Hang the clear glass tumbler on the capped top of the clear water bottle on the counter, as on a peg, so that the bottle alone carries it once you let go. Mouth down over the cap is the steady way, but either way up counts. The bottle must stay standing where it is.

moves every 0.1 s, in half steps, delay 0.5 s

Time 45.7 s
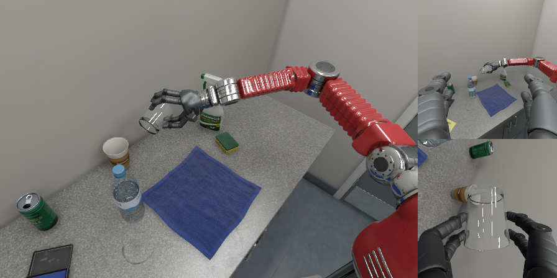C546 R471625401408540499460409504065t519458647i518539646m482542646r482456647e604600425 L538561247464512592593506536126t518574647i518426647m482426647r482574647e578631171

R491482461461500509500
R491480461461500509500
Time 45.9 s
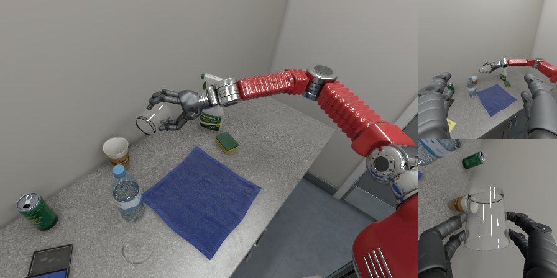C546 R470623397407536493463408516065t519458647i518539646m482542646r482456647e604603425 L538561247464512592593506536126t518574647i518426647m482426647r482574647e578631171

R491482463463498509500
R491482461463498511500
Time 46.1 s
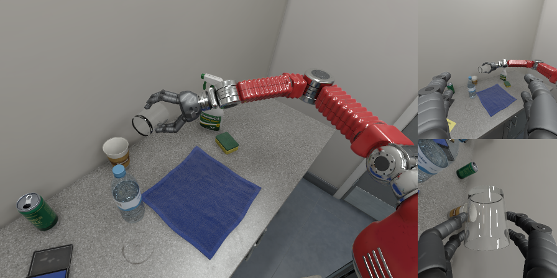C546 R469621393406531489467410529065t519458647i518539646m482542646r482456647e603607425 L538561247464512592593506536126t518574647i518426647m482426647r482574647e578631171

R491484461463498511500
R491486461461498511500
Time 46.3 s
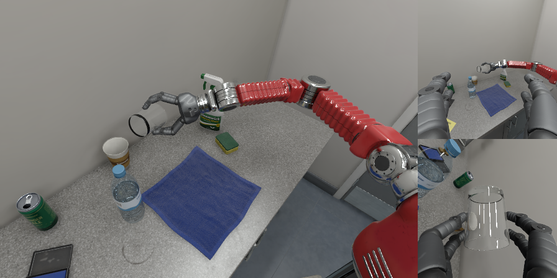C546 R468620388405527485469414541065t519458647i518539646m482542646r482456647e602612424 L538561247464512592593506536126t518574647i518426647m482426647r482574647e578631171

R491482461463498511500
R491484461463498511500
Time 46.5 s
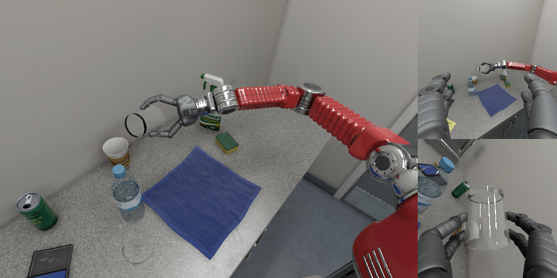C546 R467619385404523482471418550065t518458647i518539646m482542646r482456647e600618423 L538561247464512592593506536126t518574647i518426647m482426647r482574647e578631171

R491484459463496511500
R491486457463494511500
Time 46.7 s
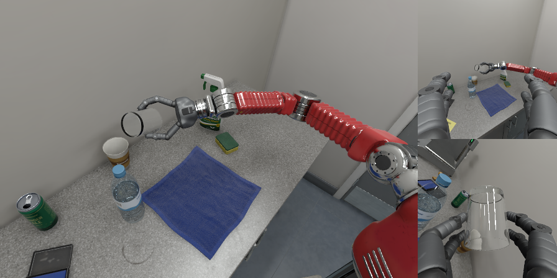C546 R466616380404515478474427563065t518458647i518539646m482542646r482456647e598625421 L538561247463512592593506536126t518574647i518426647m482426647r482574647e578631171

R491484459463494513500
R491488459463494513500
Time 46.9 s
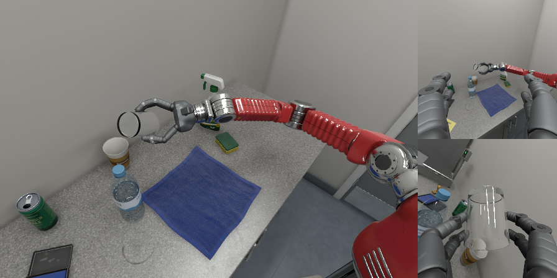C546 R464615376403509476476436573065t518458647i518539646m482542646r482456647e595633418 L538561247463512592593506536126t518574647i518426647m482426647r482574647e578631171

R491488459465492512500
R491488457465490512500
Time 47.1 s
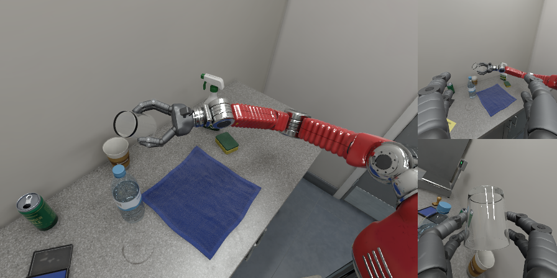C546 R463614371403502474477445581065t518458647i518539646m482542646r482456647e593640413 L538561247463512592593506536126t518574647i518426647m482426647r482574647e578631171

R490490455466490514500
R490490453466488516500
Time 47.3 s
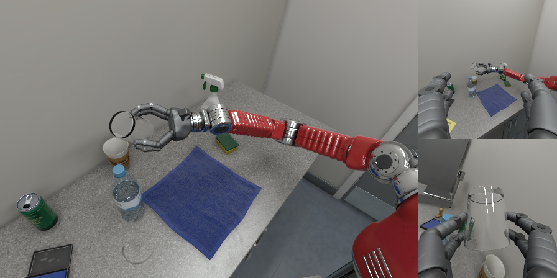C546 R462612367404495472477455587065t518458647i518539646m482542646r482456647e590647408 L538561247463512592593506536126t518574647i518426647m482426647r482574647e578631171

R490492453468486516500
R492494457472486516500
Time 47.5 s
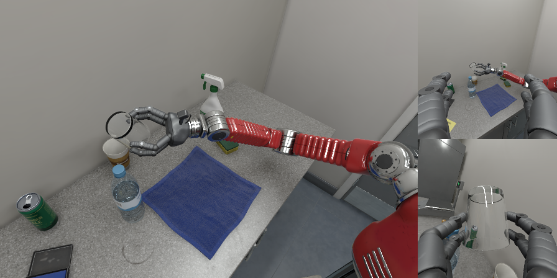C546 R461611363405487471477466591065t518458647i518539646m482542646r482456647e588654402 L538561247463512592593506536126t518574647i518426647m482426647r482574647e578631171

R493496459476486515500
R494498467483488512500
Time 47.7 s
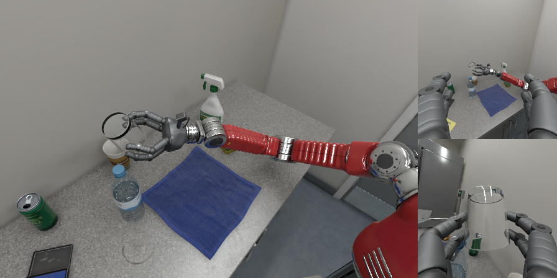C546 R459610358407479470475477594065t518458647i518539646m482542646r482456647e585658397 L538561247463512592593506536126t518574647i518426647m482426647r482574647e578631171

R497498478491492509500
R501496490495496505500
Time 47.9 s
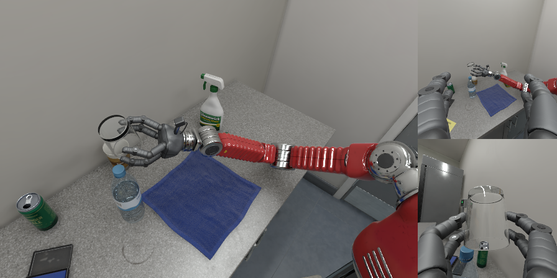C546 R458609353410469469471487595065t518458647i518539646m482542646r482456647e583662391 L538561247463512592593506536126t518574647i518426647m482426647r482574647e578631171

R501496496
hold
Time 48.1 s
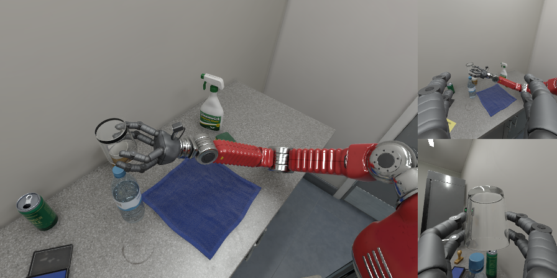C546 R457609348414461468467495594065t518458647i518539646m482542646r482456647e581663388 L538561247463512592593506536126t518574647i518426647m482426647r482574647e578631171

hold
R500514502
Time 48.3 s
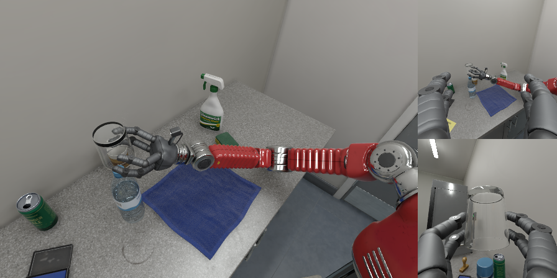C546 R456609345417456467463499593065t518458647i518539646m482542646r482456647e579662388 L538561247463512592593506536126t518574647i518426647m482426647r482574647e578631171

R496534501
R494554501
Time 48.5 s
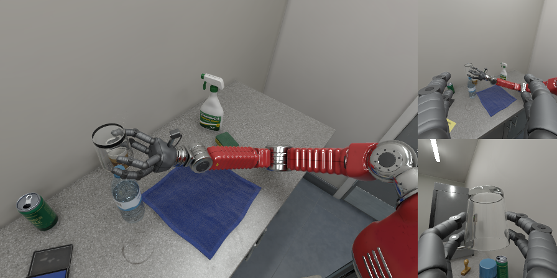C546 R456609344418454467462500593065t518458647i518539646m482542646r482456647e579661389 L538561247464512592593506536126t518574647i518426647m482426647r482574647e578631171

R496560501
R500566500
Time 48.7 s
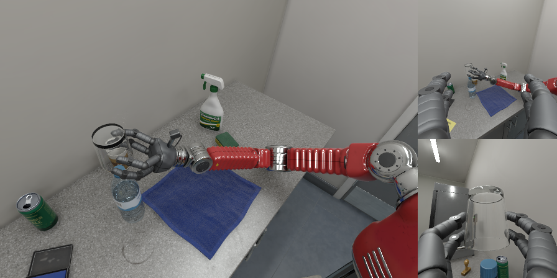C546 R456609344418454466462500593065t518458647i518539646m482542646r482456647e579661388 L538561247464512592593506536126t518574647i518426647m482426647r482574647e578631171

R502564500
R502556500
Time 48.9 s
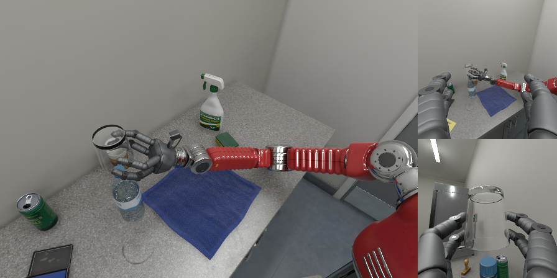C546 R456610344418454466462500593065t518458647i518539646m482542646r482456647e579661389 L538561247464512592593506536126t518574647i518426647m482426647r482574647e578631171

R502550500
R502538502
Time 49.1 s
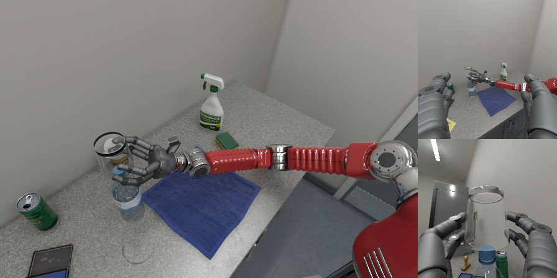C546 R455618344418454466462500593065t518458647i518539646m482542646r482456647e579661389 L538561247464512592593506536126t518574647i518426647m482426647r482574647e578631171

R502526500
R502514500
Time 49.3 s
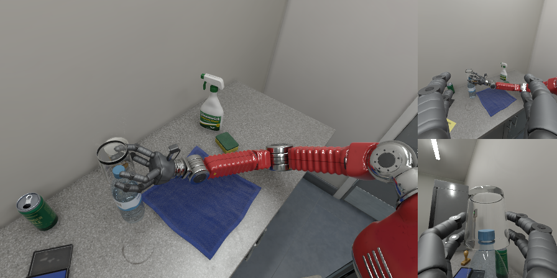C546 R455625344418454466462500593065t518458647i518539646m482542646r482456647e580661390 L538561247464512592593506536126t518574647i518426647m482426647r482574647e578631171

R502508500
R502502502
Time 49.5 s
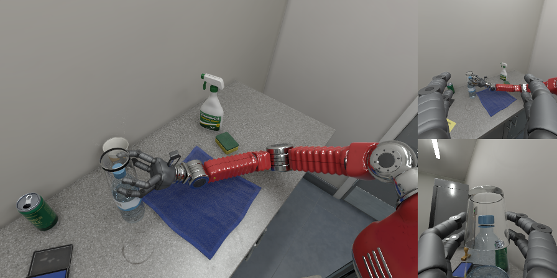C546 R455631344418454466462500593065t518458647i518539646m482542646r482456647e581662390 L538561247464512592593506536126t518574647i518426647m482426647r482574647e578631171

hold
hold
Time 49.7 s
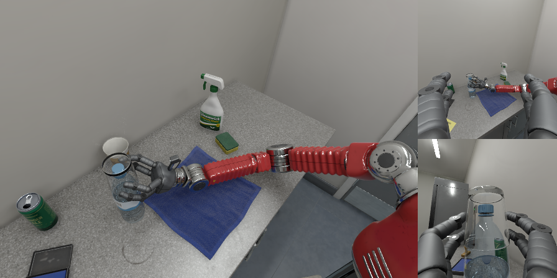C546 R455636344418454466462500593065t518458647i518539646m482542646r482456647e581662390 L538561247464512592593506536126t518574647i518426647m482426647r482574647e578631171

hold
hold
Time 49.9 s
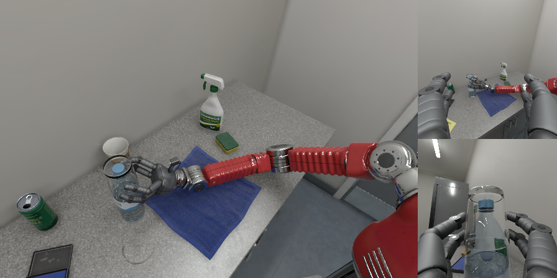C546 R455638344418454466462500593065t518458647i518539646m482542646r482456647e581663389 L538561247464512592593506536126t518574647i518426647m482426647r482574647e578631171

hold
R504494501
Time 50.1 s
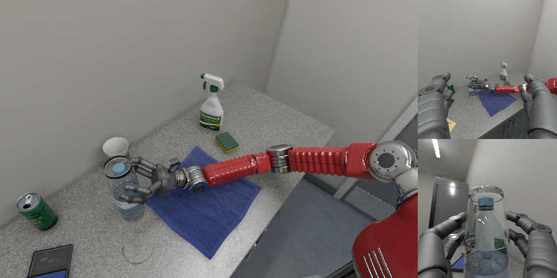C546 R455638344418454466462500593065t518458647i518539646m482542646r482456647e581663389 L538561247464512592593506536126t518574647i518426647m482426647r482574647e578631171

hold
hold
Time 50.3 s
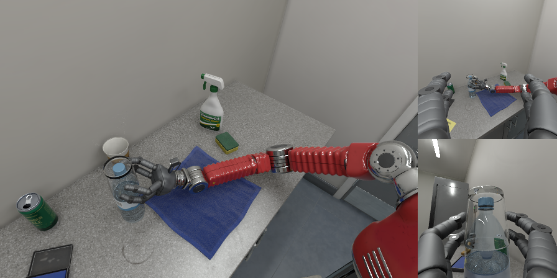C546 R455638344418454466462500593065t518458647i518539646m482542646r482456647e581663389 L538561247464512592593506536126t518574647i518426647m482426647r482574647e578631171

hold
Rt500512498i500482497m500483498r500518498
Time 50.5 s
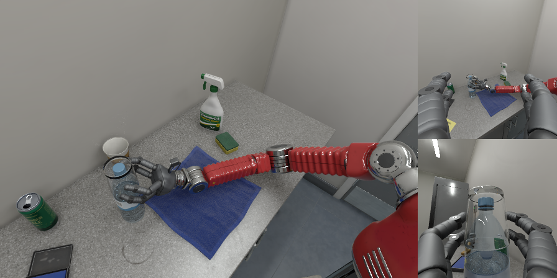C546 R455638344418454466462500593065t518458647i518539646m482542646r482456647e581663389 L538561247464512592593506536126t518574647i518426647m482426647r482574647e578631171

Rt500499500i500499500m500500501r500500501
Ri500501500m500501500r500499500
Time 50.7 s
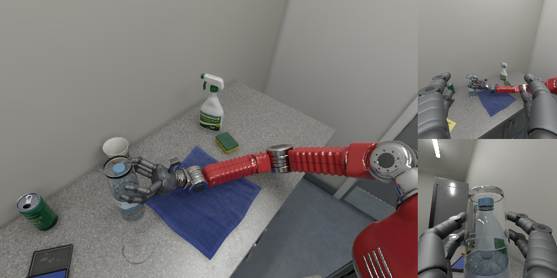C546 R455638344418454466462500593065t518458647i518539646m482542646r482456647e581663389 L538561247464512592593506536126t518574647i518426647m482426647r482574647e578631171

hold
R504496501t500501500
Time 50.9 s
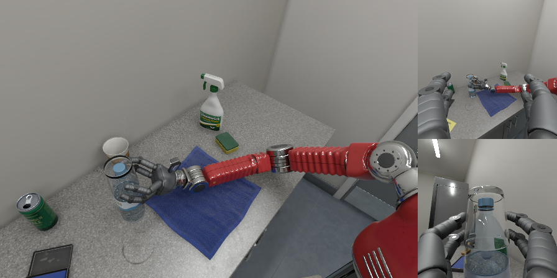C546 R455638344418454466462500593065t518458647i518539646m482542646r482456647e582663389 L538561247464512592593506536126t518574647i518426647m482426647r482574647e578631171

R506496501t500499500i500501500m500501500r500500499
R513496504t500496500i500505500m500504500r500496500
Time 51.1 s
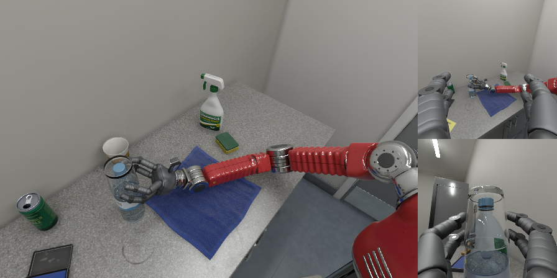C546 R455638344418454466462500593066t518457646i518540646m482542646r482456647e582663389 L538561247464512592593506536126t518574647i518426647m482426647r482574647e578631171

R521496507t500491500i500512500m500509500r500492500
R534496514t500490500i500513500m500510500r500489500
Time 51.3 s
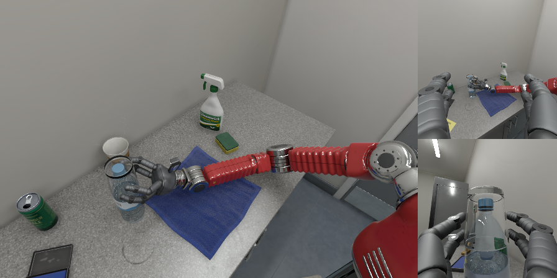C546 R455638344418454466462500593070t518456646i518541646m482544647r482454647e582663389 L538561247464512592593506536126t518574647i518426647m482426647r482574647e578631171

R549494520t500490500i500512500m500511500r500489500
R562492524t500491500i500510500m500510500r500490500
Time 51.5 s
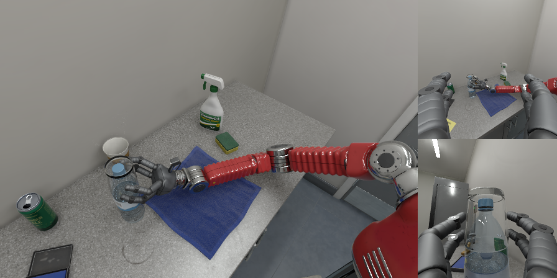C546 R455638344418454466462500593070t518456646i518542646m482544647r482453647e582663390 L538561247464512592593506536126t518574647i518426647m482426647r482574647e578631171

R572486529t500492500i500508500m500508500r500493500
R576482531t500496500r500497500
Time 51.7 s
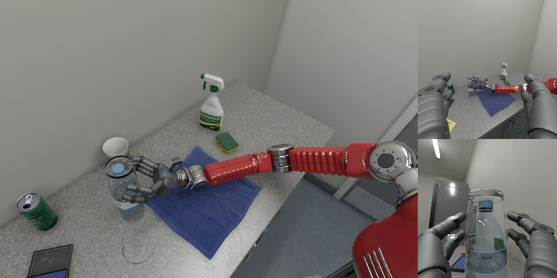C546 R456638345418454467463500593075t518453647i518544646m482546647r482451647e582663390 L538561247464512592593506536126t518574647i518426647m482426647r482574647e578631171

R570478527t500498500r500500499
R557480521r500501500
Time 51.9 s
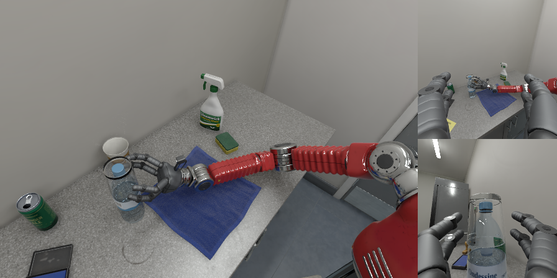C546 R460637346418454466462500593091t518446647i518553647m482553647r482444647e585663392 L538561247464512592593506536126t518574647i518426647m482426647r482574647e578631171

R542484517
R528488511
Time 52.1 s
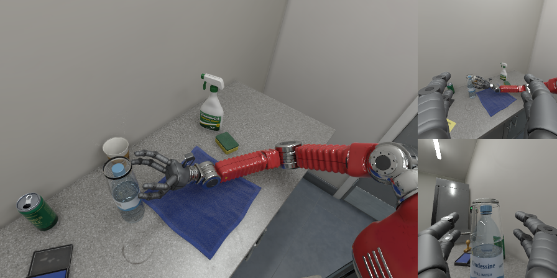C546 R467637349417455466462500593103t518440647i518559647m482559647r482438647e591664395 L538561247464512592593506536126t518574647i518426647m482426647r482574647e578631171

hold
hold
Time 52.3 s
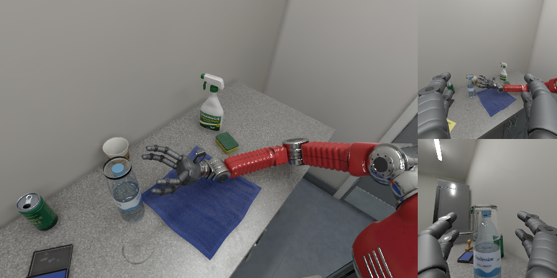C546 R475635352417455466462500593109t518438647i518562647m482562647r482436647e599664400 L538561247464512592593506536126t518574647i518426647m482426647r482574647e578631172

R500498500
hold
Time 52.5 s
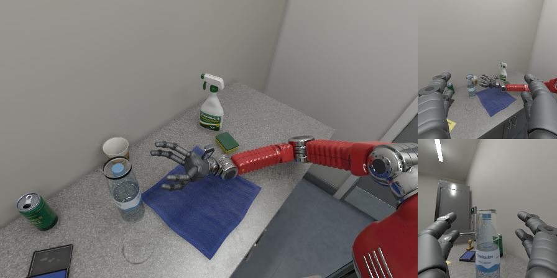C546 R481633354417455466462500593110t518437647i518562647m482562647r482437647e605663403 L538561247464512592593506536126t518574647i518426647m482426647r482574647e578631171

hold
hold
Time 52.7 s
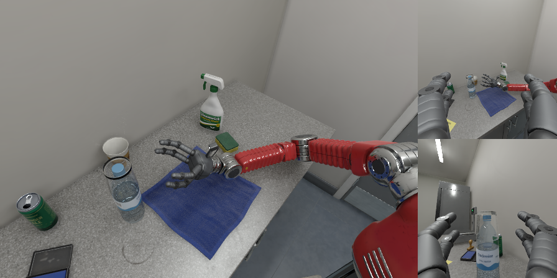C546 R483632356418455466462500593110t518437647i518562647m482562647r482437647e608663404 L538561247464512592593506536126t518574647i518426647m482426647r482574647e578631171

R500498500
hold
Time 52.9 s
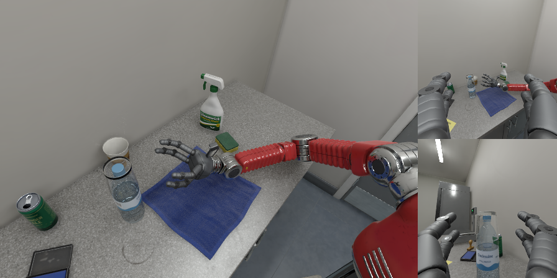C546 R483632355418454466462500593110t518437647i518562647m482562647r482437647e608663404 L538561247464512592593506536126t518574647i518426647m482426647r482574647e578631171

hold
hold
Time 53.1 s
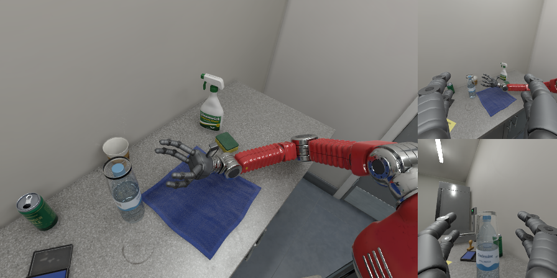C546 R483632356418454466462500593110t518437647i518562647m482562647r482437647e608663404 L538561247464512592593506536126t518574647i518426647m482426647r482574647e578631171

hold
hold
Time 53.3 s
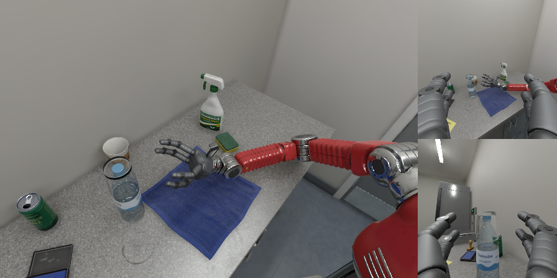C546 R483632356418454466462500593110t518437647i518562647m482562647r482437647e608663404 L538561247464512592593506536126t518574647i518426647m482426647r482574647e578631171

hold
hold
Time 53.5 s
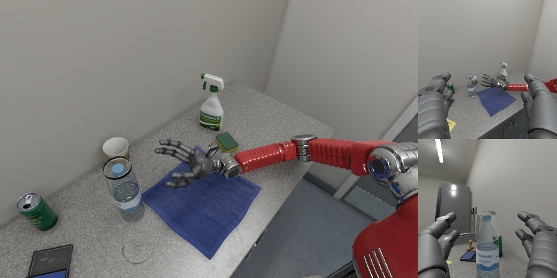C546 R483632356418454466462500593110t518437647i518562647m482562647r482437647e608663404 L538561247464512592593506536126t518574647i518426647m482426647r482574647e578631171

done
